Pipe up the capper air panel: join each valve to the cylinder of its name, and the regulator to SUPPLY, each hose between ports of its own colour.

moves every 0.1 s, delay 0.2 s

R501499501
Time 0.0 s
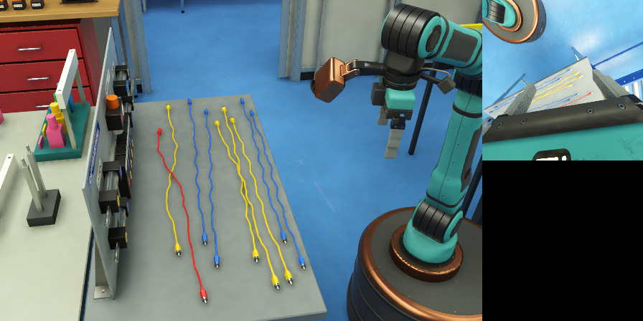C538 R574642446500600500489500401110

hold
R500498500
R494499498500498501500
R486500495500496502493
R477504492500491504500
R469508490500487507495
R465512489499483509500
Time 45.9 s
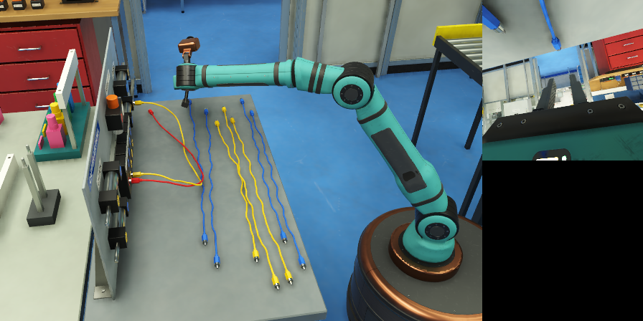C538 R447721653489557581401500486027

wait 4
R501498497
hold
R501498497
hold
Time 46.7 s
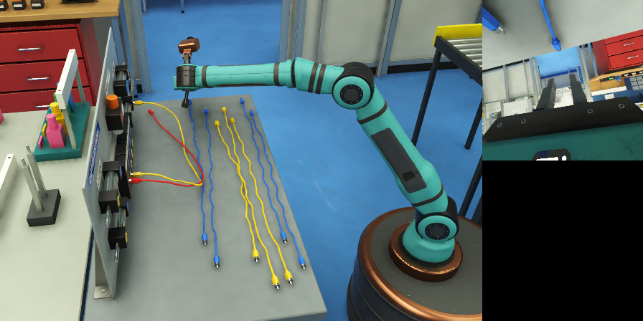C538 R447721653489557581401500486027

hold
R500501499
R500506499
R500517499500501500500
R501526499
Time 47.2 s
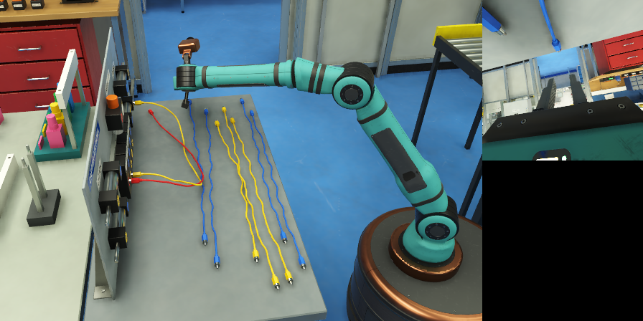C538 R447722652489557581401500486027

R501532499
R501532499
R500526499
R501520499
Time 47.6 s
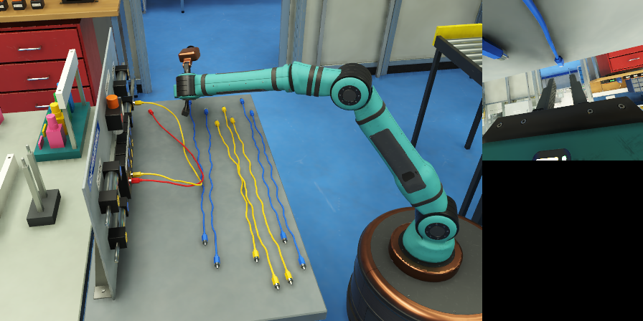C538 R447731652490557581401500487027

R501511499
R501505499
hold
hold
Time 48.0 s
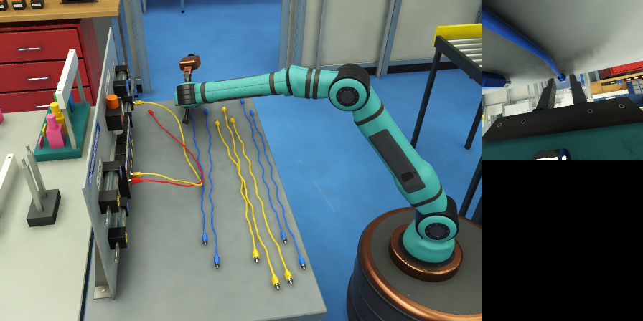C538 R447738652490557581401500487027

R501498499500500500473
R501498499
hold
hold
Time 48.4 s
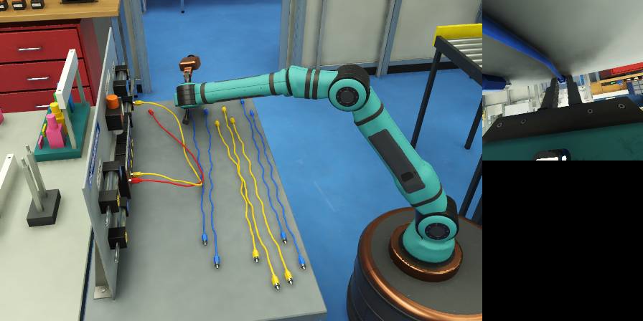C538 R447739652490557581401500487015

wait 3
R501496499
R501490499500499500500
R501482498500498500500
R501472497500494500500
R501465494500489501500
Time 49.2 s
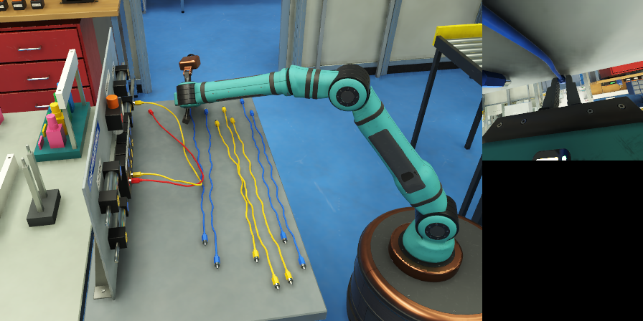C538 R447737652489557581401500487014

R500461489500484501500
R500461483500480501500
R499465477500478500500
R498468472500477500500
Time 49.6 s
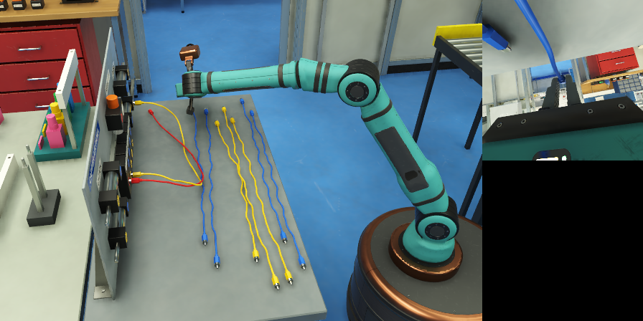C538 R447726650478557579404500473014

R498472467500476501500
R497475464500476501500
R497478463500476501500
R496482462499476500500
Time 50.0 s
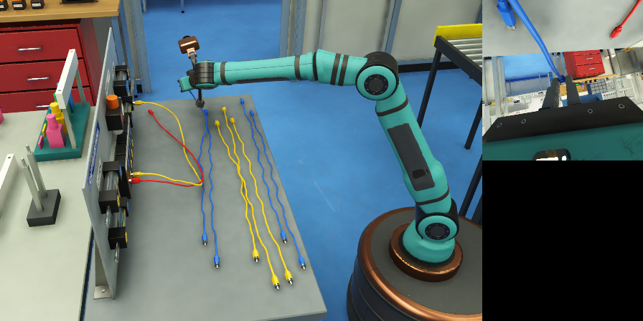C538 R446715640457557570415500447014

R496484461499476500500
R495485460499476500500
R494487460500476501500
R494488460500477501500
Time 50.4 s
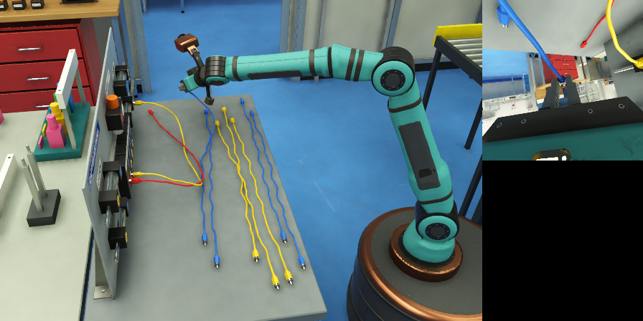C538 R444709626439557554434500425014

R493489460500477500500
R492490460499476500500
R491492460499476500500
R490493460499476500500
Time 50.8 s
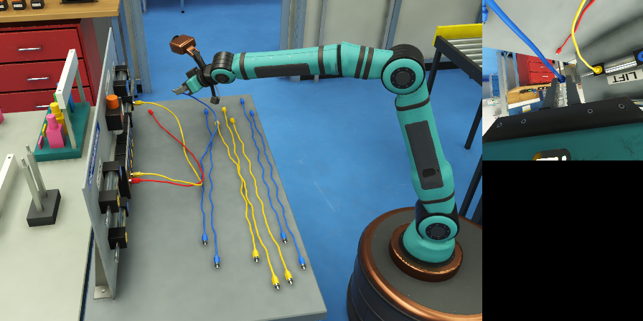C538 R441705612426557535458501409014

R489494460499476500500
R487495460499476500500
R483497460499476500500
R479499461499478501500
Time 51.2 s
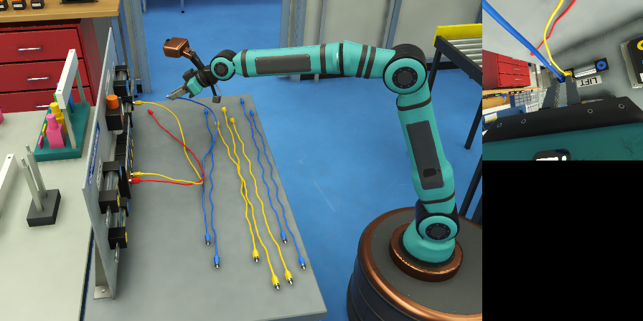C538 R438703598419558512485501401014

R474501462499482501500
R471504465499486500500
R472505472
R477504482500496500500
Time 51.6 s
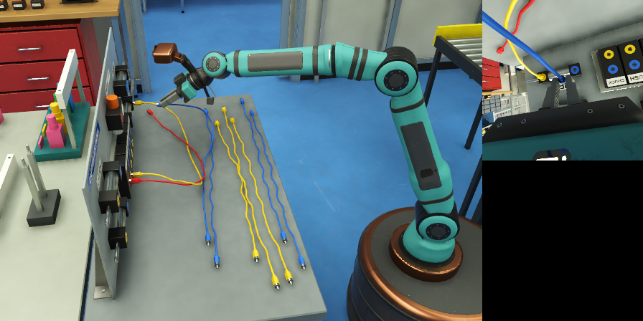C538 R430703585418557492510500401014

R487502490
R494500495
R499499498
hold
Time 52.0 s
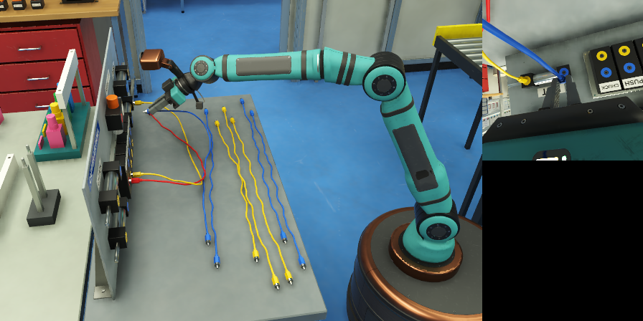C538 R422705579419558488515500401014

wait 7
R501499500
hold
hold
R499500500
R497504500
R491511499
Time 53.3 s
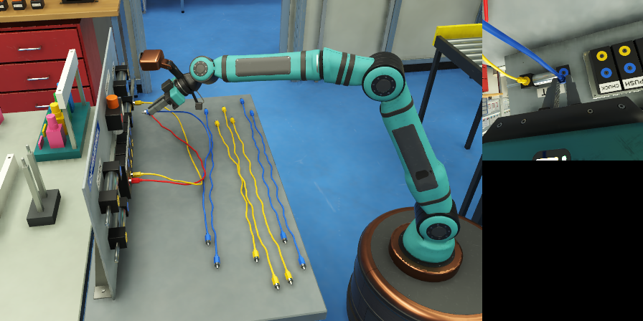C538 R422705579419557487515500401014

R485516497
R482515497
R483511497
R487504498
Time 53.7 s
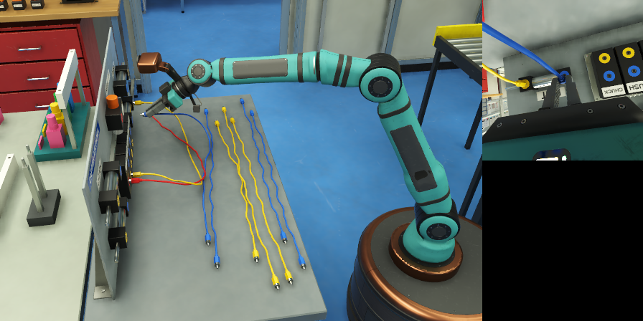C538 R419709579419557487515500401014

R489500498
R490499498500500501500
R490499498499500502500
R488500498
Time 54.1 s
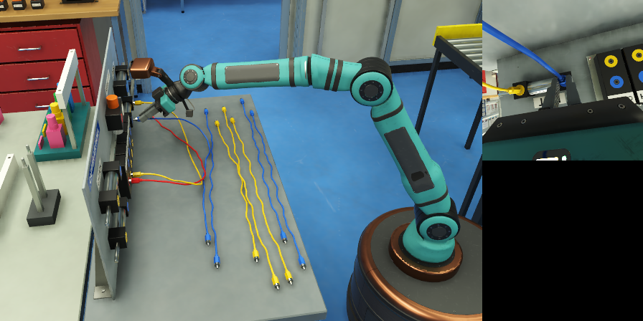C538 R413712578419558487516500401014

R486500498499500503500
R485500498
R485500498
hold
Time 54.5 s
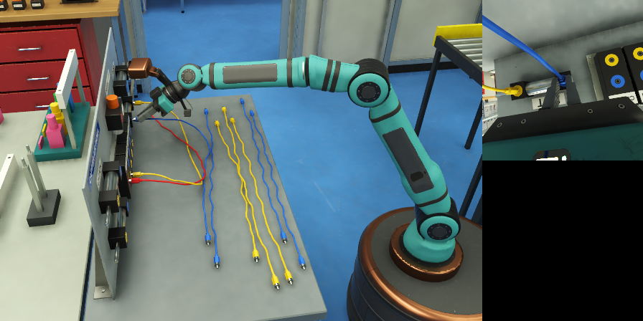C538 R412712578420558486516499401014

hold
R497499500500501502500
R503499501501501501500
R504499501
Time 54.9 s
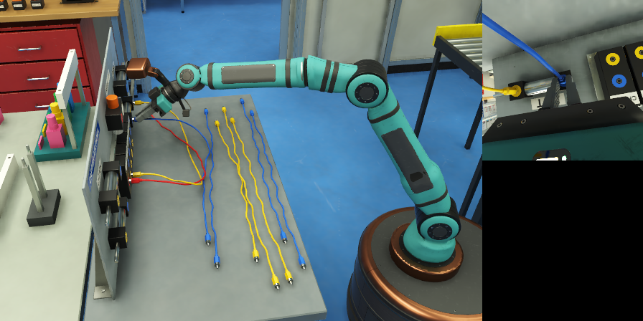C538 R411712578420558486517499401014

hold
hold
R503499500500500500516
hold
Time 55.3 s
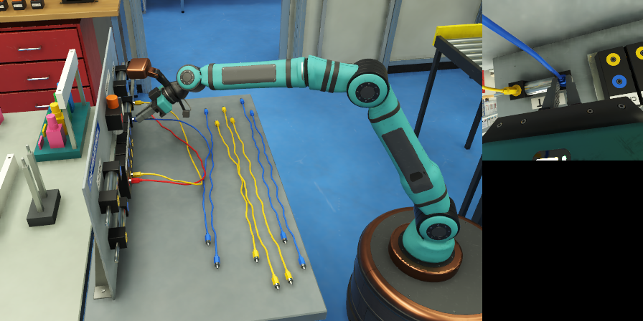C538 R411712577419557487516500401014

hold
hold
hold
hold
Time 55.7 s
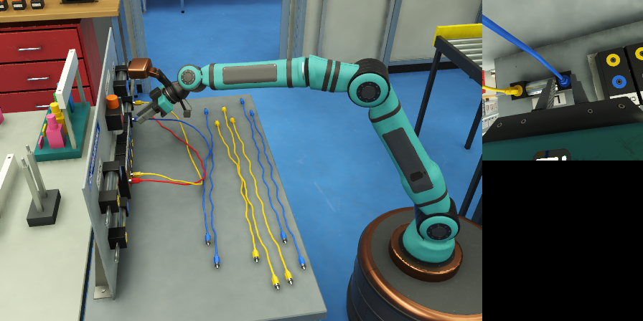C538 R412712578419557487516500401030

hold
R503497500
R509494501
R516490501500499500500
R527484499500498500500
R536480495500495500500
R543478485500490500500
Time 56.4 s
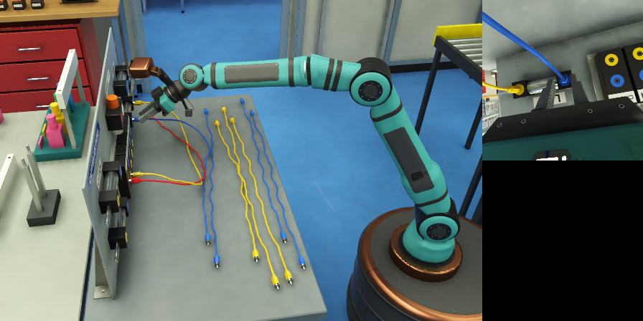C538 R414711578419557487516500401030

R545479474500485500500
R543484462500480500500
R539488454500477499500
R535493449500476499500
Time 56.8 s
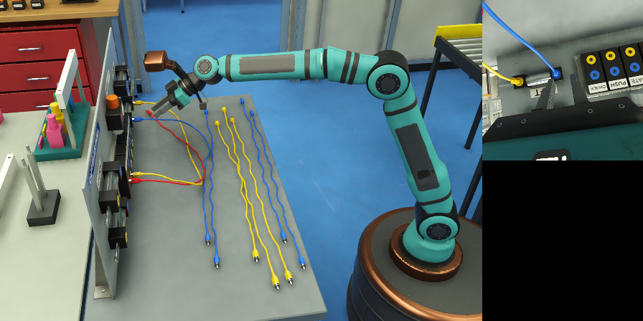C538 R428704574421557479526500403030

R533496446500476499500
R531498443499476500500
R529499442499476500500
R527501442499475500500
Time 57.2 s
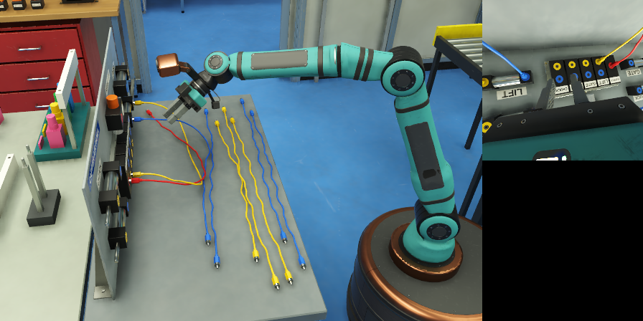C538 R440701557430558458551500414030

R526502442500475499500
R525504442500475499500
R525504441500476499500
R524506440499476500500
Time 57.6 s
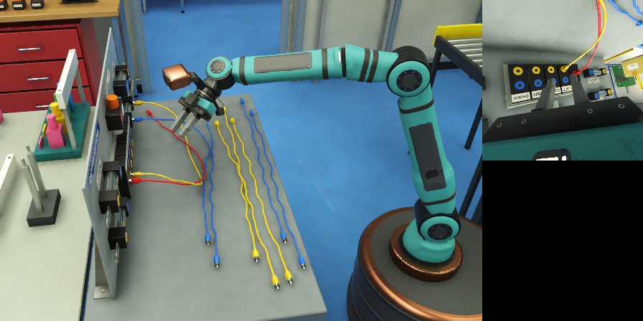C538 R450702537445557440574500433030

R524506440499475500500
R523508440499475499500
R523509441500475499500
R522510441500476499500
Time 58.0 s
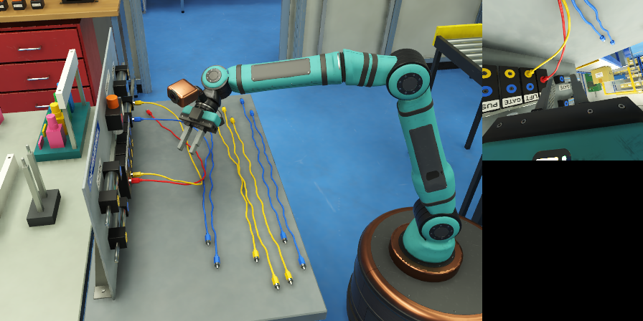C538 R459703516464557426590501457030

R522510441500476500500
R521513441499476499500
R521516441499477499500
R520521444500479499500
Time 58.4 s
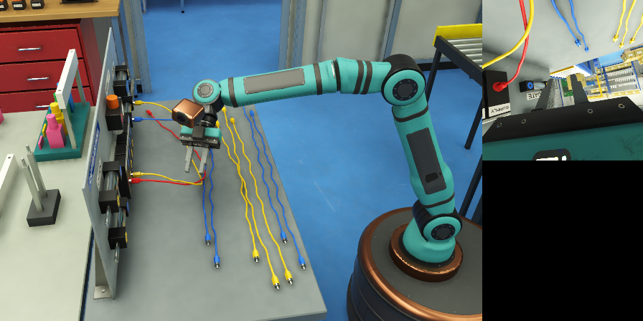C538 R466707496487558419599500485030

R519525448500483500500
R515525459500489500500
R511523471499494500500
R507515484
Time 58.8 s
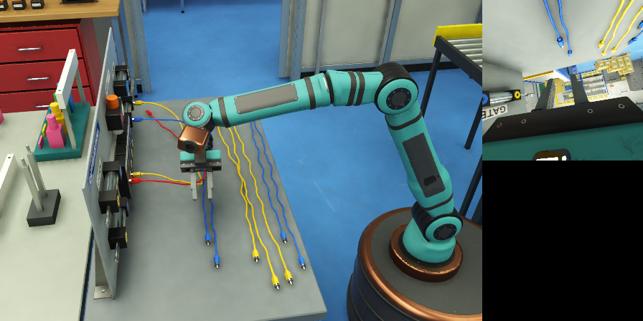C538 R473714476508558419599500510030

R504507493
R502502498
hold
hold
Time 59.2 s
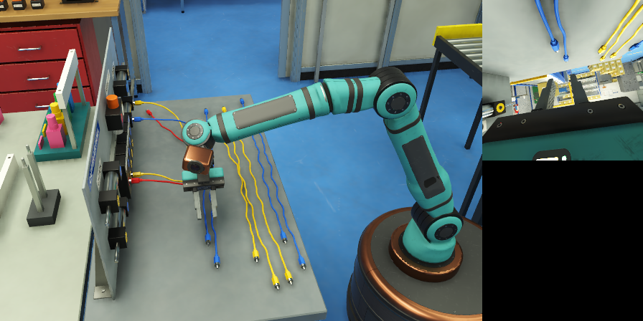C538 R476721468513557419599500515030

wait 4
R501498502
hold
hold
hold
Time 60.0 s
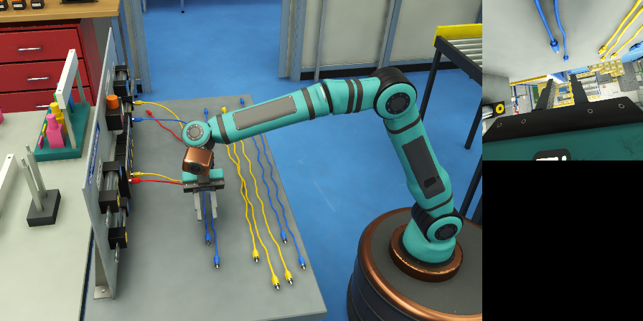C538 R476721467513557419599500515030

R501501502500500500496
R500506505500500500485
R498517511500501500500
R495528516500502500500
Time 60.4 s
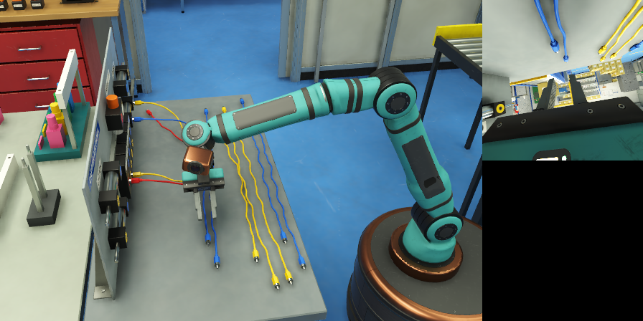C538 R476721468513557419599500515026

R495534516
R497535512
R500527506
R501518503501500500497
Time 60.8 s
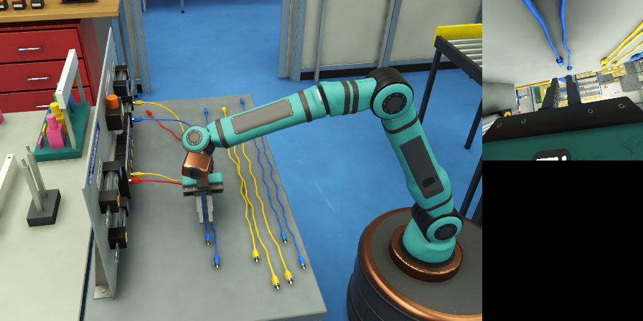C538 R474730472511557419599500514015

R501508501
hold
hold
R501499501500500500513
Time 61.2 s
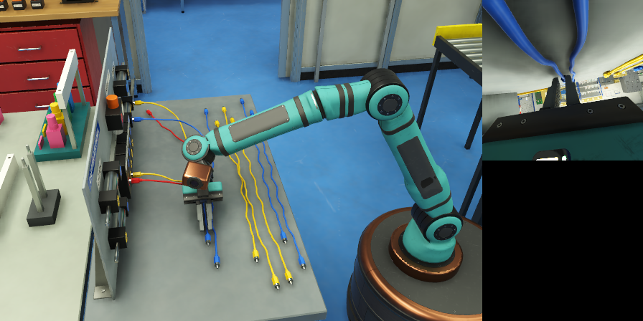C538 R474738473511557419599500514012

R502499500
R503499499500500500515
R504498495
R505498491500500500494
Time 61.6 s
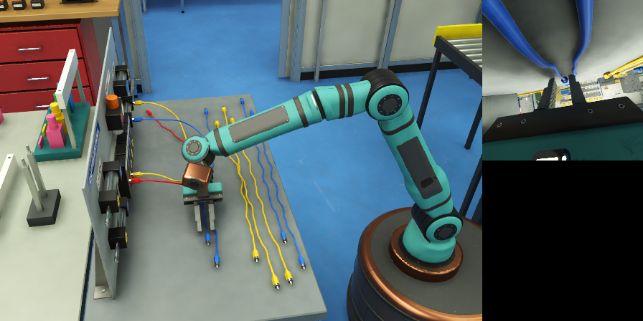C538 R474739473511558419599500514025

R504498487
R504498487499500500497
R502499490
R502499494
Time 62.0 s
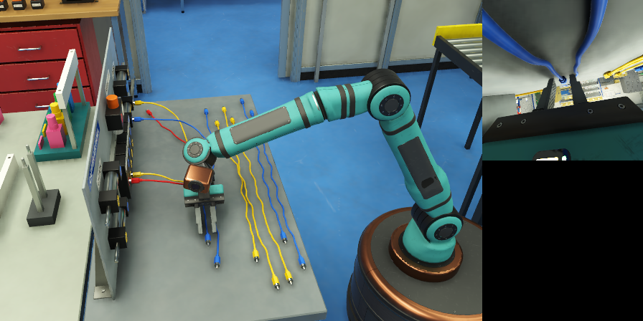C538 R475739470512558419599499514027

hold
R501498499
R501498500500500501475
hold
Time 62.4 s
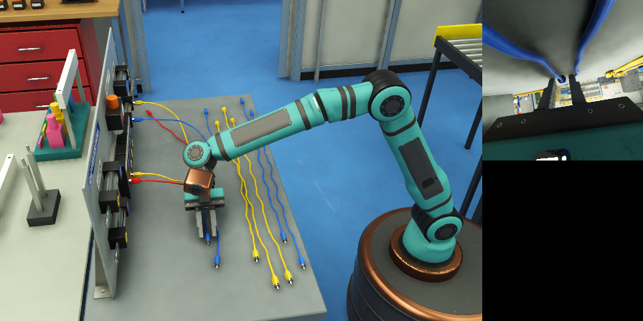C538 R476739467512557419599499514025

hold
hold
hold
hold
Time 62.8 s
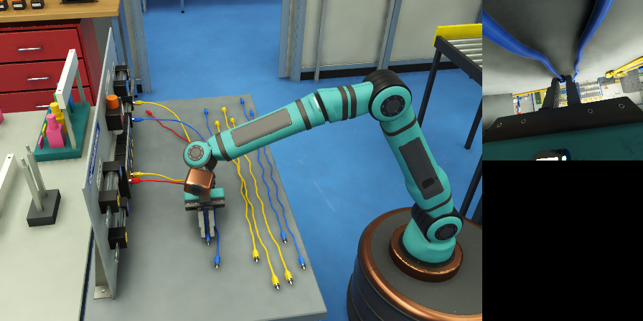C538 R476739467511557419599500514014

R501498501
R501496501
R501490501500501500500
R501483501500502500500
R501474502500506500500
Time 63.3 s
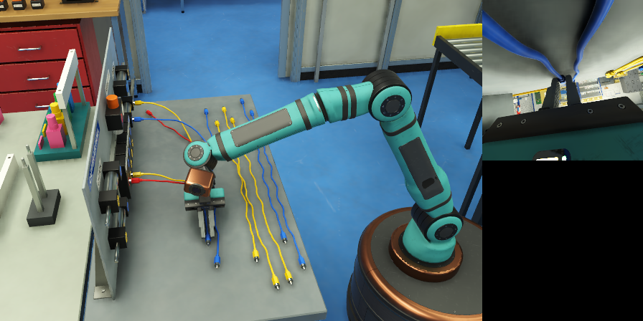C538 R476739467511557419599500514014

R500468503500510500500
R499464506500515500500
R497463509500519500500
R495465514500521501500
